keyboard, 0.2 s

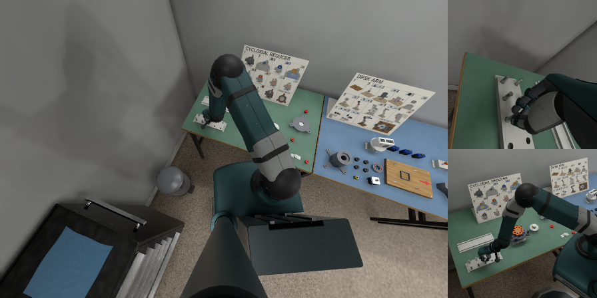R -105 867 537, 0 100 0, -48 0 88, 1, tips 15 38 124, 24 54 125, 6 54 125. Base. Camera 926, 0 93 36, 100 0 0

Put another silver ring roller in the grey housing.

> d12 r22 s1 e1 x1
